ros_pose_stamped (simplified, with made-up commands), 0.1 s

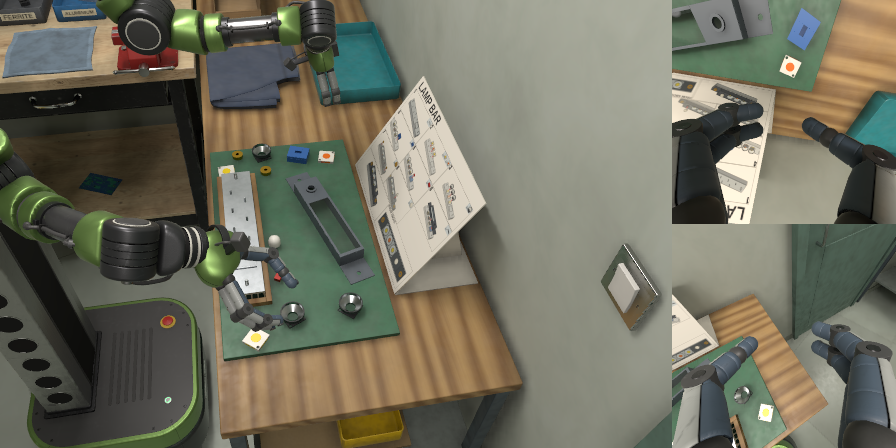R 477 -443 309, 71 -39 -58, -47 -88 1, 59, tips 0 -38 146, 12 38 147, -12 38 147. L 667 190 210, 18 -6 -98, -5 100 -6, 39, tips 0 27 133, 12 -29 135, -12 -29 135. Base. Camera 446 -962 1058, 14 65 -74, 98 -18 3
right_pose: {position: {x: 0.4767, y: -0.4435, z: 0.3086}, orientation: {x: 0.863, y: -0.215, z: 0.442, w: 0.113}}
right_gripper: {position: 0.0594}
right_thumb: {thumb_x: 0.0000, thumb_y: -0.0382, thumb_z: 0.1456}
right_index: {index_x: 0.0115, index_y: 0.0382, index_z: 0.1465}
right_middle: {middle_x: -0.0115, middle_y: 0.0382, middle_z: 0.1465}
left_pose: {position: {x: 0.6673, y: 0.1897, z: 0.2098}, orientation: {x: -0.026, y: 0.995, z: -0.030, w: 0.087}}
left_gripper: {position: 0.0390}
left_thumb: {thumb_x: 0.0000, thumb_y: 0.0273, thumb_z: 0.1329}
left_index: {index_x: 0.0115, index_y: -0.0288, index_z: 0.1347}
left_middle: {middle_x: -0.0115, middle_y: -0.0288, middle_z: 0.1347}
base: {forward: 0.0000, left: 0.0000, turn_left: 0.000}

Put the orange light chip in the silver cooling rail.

right_pose: {position: {x: 0.4747, y: -0.4498, z: 0.3060}, orientation: {x: 0.858, y: -0.228, z: 0.445, w: 0.120}}
right_gripper: {position: 0.0641}
right_thumb: {thumb_x: 0.0000, thumb_y: -0.0413, thumb_z: 0.1451}
right_index: {index_x: 0.0115, index_y: 0.0404, index_z: 0.1466}
right_middle: {middle_x: -0.0115, middle_y: 0.0404, middle_z: 0.1466}
left_pose: {position: {x: 0.6654, y: 0.1826, z: 0.1678}, orientation: {x: 0.123, y: 0.992, z: -0.002, w: 0.009}}
left_gripper: {position: 0.0286}
left_thumb: {thumb_x: 0.0000, thumb_y: 0.0182, thumb_z: 0.1259}
left_index: {index_x: 0.0115, index_y: -0.0208, index_z: 0.1287}
left_middle: {middle_x: -0.0115, middle_y: -0.0208, middle_z: 0.1287}
